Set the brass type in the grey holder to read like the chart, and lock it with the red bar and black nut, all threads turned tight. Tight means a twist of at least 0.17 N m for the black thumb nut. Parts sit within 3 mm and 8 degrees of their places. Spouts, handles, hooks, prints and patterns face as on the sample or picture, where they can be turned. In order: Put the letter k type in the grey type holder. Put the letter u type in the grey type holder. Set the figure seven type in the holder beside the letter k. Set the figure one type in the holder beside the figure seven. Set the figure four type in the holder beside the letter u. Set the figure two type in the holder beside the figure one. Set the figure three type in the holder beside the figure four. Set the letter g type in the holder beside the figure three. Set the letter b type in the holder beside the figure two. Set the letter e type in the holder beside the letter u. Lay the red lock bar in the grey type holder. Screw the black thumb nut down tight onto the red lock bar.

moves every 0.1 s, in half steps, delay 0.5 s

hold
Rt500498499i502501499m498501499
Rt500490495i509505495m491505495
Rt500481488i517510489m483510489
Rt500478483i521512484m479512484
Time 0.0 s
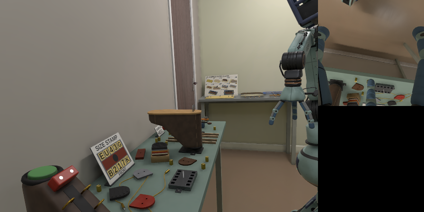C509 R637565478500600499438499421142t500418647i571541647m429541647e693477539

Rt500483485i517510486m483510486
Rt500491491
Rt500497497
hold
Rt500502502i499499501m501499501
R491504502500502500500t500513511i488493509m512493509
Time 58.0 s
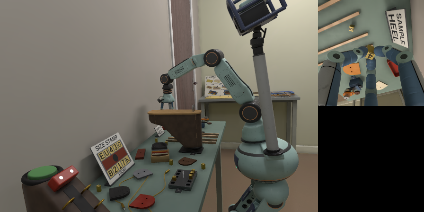C509 R509577628496600504465495593012t500486646i513507647m489507647e583491586

R499426396497448497500
R499434389497448497500
R497446385497448499500
R498456379497448499500
R499470377497450497500
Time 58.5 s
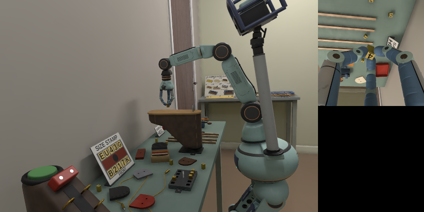C509 R509553602497600503426496568012t500486646i513507647m489507647e592484574

R498484375497450497500
R498496373496448499500
R498510373496448499500
R500524372497448499500
R500538372497448499500
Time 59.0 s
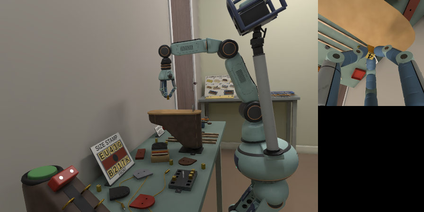C509 R510537571498600501403498525012t500486646i513507647m489507647e597481567

R498550379496450499500
R499562383496448501500
R501570389496448501500
R500576393496448501500
R499582398496448501500
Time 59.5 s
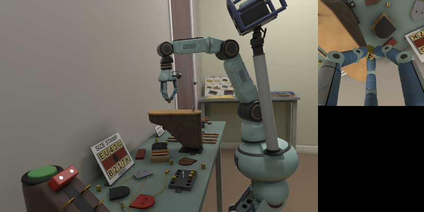C509 R510539536500600499403499477012t500486646i513507647m489507647e594482560

R500586399496450501500
R498586402496452501500
R500590406496456501500
R500596414496464501500
R500606427496472501500
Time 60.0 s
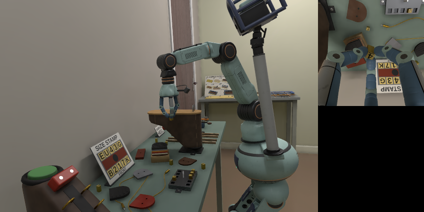C509 R510556506500600497425498434012t500486646i513507647m489507647e587486550

R500614439496480501500
R499610458498488501500
R500598475498494501500
R501570489
R500542500
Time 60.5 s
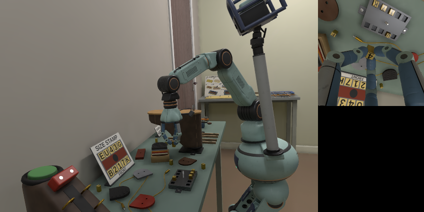C509 R510581481501600495457496410012t500486646i513507647m489507647e577495536

R501520502t500508496i488494494m510493494
Rt500507497i490495495m508494495
R500500500
hold
hold
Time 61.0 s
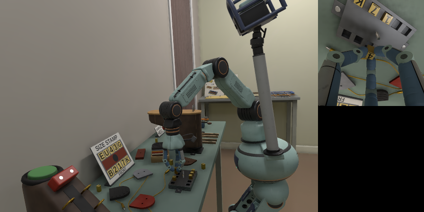C509 R510605472501600494465495407012t500486646i513507647m489507647e569506527

R500502500499508503500
R500502500499514504500
R500504500499510503500
R500504500
R498506501500502500500
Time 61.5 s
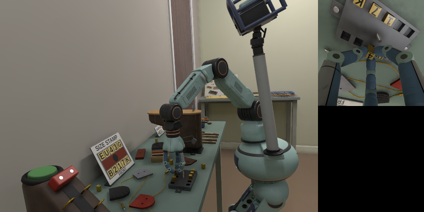C509 R510607472501600494464495407012t500485646i513507647m488507647e569506527

R500506500
R500506500
R500508500
R500510500
R500510500
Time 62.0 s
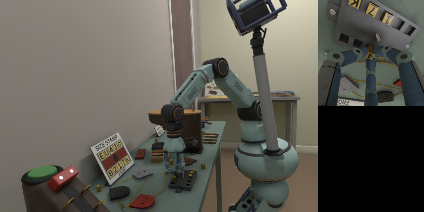C509 R510608472499600493458493409012t500485646i513507647m488507647e569506527

hold
hold
hold
Rt500504499i495497498m504497498
Rt500501500i499500500m501500500
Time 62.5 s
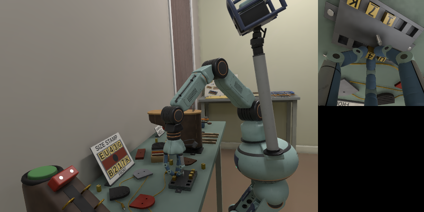C509 R510610472499600493458493410012t500485646i513507647m488507647e569507526

R500498500t500498500i502501500m498501500
R500494500t500496499i504502499m497502499
R500482500t500494499i505503499m494504499
R500466500t500496500
R499432504498502501500m496502500
R500400513
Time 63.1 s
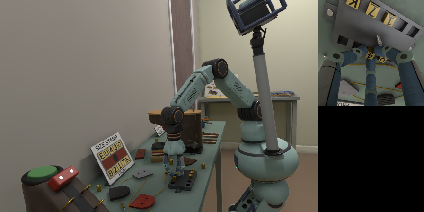C509 R510611472499600493458493410014t500484647i513508647m488507647e568507526

R500384525496506501500
R497378537492508502500
R497380549490512501500i499500500
R496384560488514502500
R496392568486516502500
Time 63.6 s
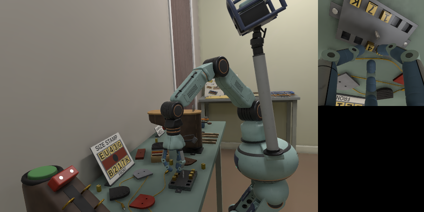C509 R510602473498600493457493410026t500479647i519511646m482511646e571503528

R497394576485516500500
R496400581485518500500
R494402588484518501500
R494412594483518499500
R495420604485518498500
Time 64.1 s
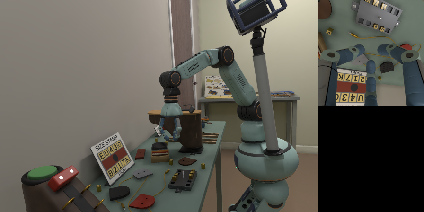C509 R510570484495599485450485415027t500479647i518511646m481511646e582491542

R495436611485516498500
R495450617485516498500
R493464626483518499500
R494480628482518497500
R495494631482516497500
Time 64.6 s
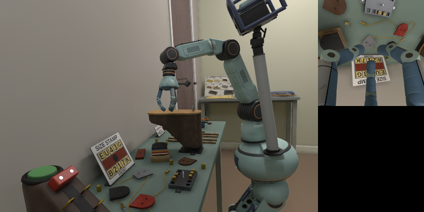C509 R508543507491595471437472428027t500479647i518511646m481511646e594482557

R495506630484516497500
R498520628484516497500
R502534625484516495500
R505550622484516495500
R507564615482516495500
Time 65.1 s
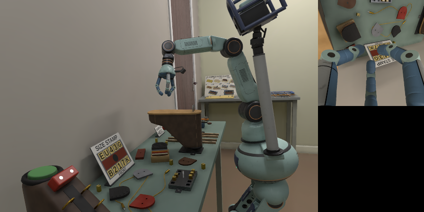C509 R507530539486589457426462445027t500479647i518511646m481511646e602480566

R510576606482514495500
R512586599483514493500
R514592590483514493500
R516598583483514493500
R515606575483512493500
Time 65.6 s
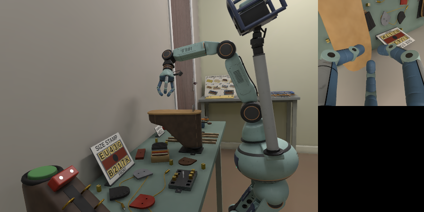C509 R507536573482582445418457463027t500479647i518511646m481511646e597482574

R512610563484512495500
R503616537486510494500
R494622508488508495500
R485618471491506497500
R478604444494506495500
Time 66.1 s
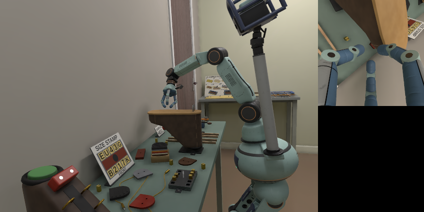C509 R509559600478572434412457482027t500479647i518511646m481511646e587490589

R476584432
R478566431499502498500
R484544448
R490526469
R496512487
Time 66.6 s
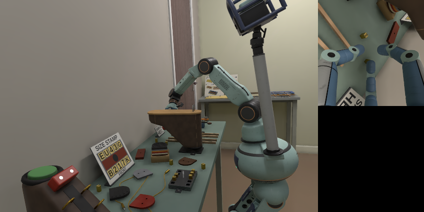C509 R509591606476563426409459495027t500479647i518511646m481511646e576503603

hold
hold
hold
R494514487
R490526474
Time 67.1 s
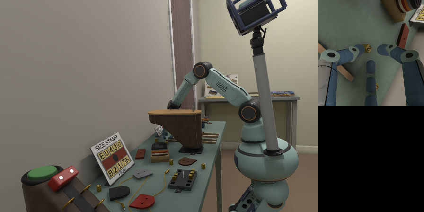C509 R504607591476562426408461498027t500479647i518511646m481511646e569508601

R490522476
R493512485
hold
hold
hold
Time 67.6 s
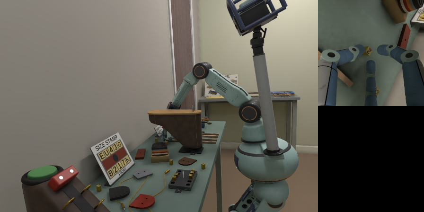C509 R503610589476562426408461498027t500479647i518511646m481511646e568508600

Rt500505500i497498500m504498500
hold
Rt500505500i497498500m504498500
Rt500504500i496498500m504498500
Rt500503500i496498500m504498500
Rt500503499i498498499m503498499
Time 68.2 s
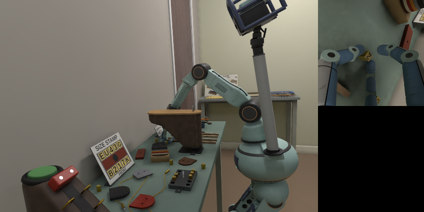C509 R502612586475562426408461498026t500479647i518511646m481511646e566510599

Rt500506496i494496496m507495495
Rt500510495i491494494m511493493
hold
Rm509491494
Ri498499499
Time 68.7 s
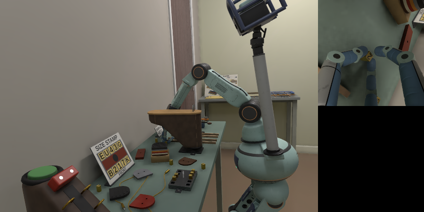C509 R502612586475562426408461498015t500485647i513508646m486509647e566510599

Rm508489494
hold
R501494502
R502484508m507489495
R503474516
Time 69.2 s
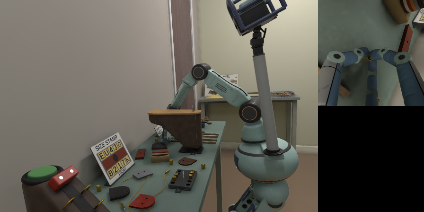C509 R502612586475562426408461498006t500487646i505503641m489510645e566510599

R500470521
R501472531
R506478546
R514486571i498500500m507488495
R520494596
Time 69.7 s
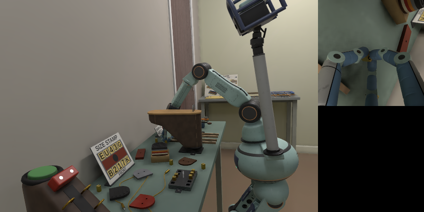C509 R502610587475562426408461498006t500487646i505503641m488509645e567509599

R523498614
R525500620
R525502620m509488493
R525502620
R525502618
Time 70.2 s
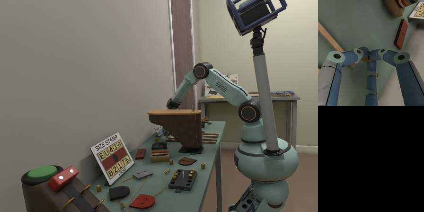C509 R504604601476562426408461498006t500487646i505503642m487508646e570509603

R523502614
R519508595
R513522567
R506532538
R502532514
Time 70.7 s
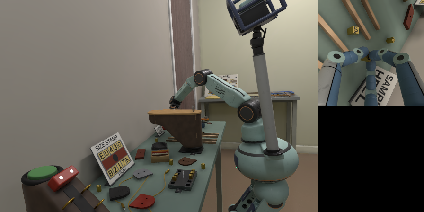C509 R511604634476562426408461497006t500487646i504503642m487507646e573520620

R501524502
Ri501500500m508489494
hold
hold
R500502500i499499499m509489494
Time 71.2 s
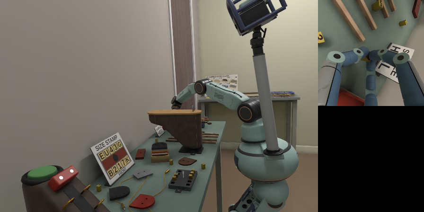C509 R515609653476562426408461497006t500487646i504503642m487507646e575537632

R500506500
R500508500
R500508500i500501500m509489493
R500506500
R500500500i499499499m509490494
Ri500499500m508489494
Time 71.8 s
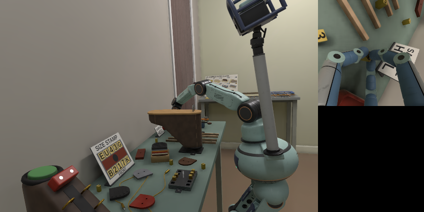C509 R515611653476563426408461497006t500487646i505503641m487508646e575538633

hold
hold
hold
hold
Rt500508497i499500500m508492495
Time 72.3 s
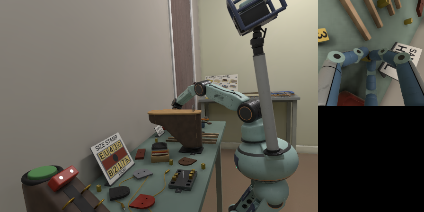C509 R515612653476563426408461498006t500487646i505503641m487508646e574539633

Rt500503499m503495498
Rt500499500i501500500m499500500
R500498500t500498500i503501500m498501500
Rt500496499i505502500m496502499
Rt500491500i510506503m492504500
Ri511507504
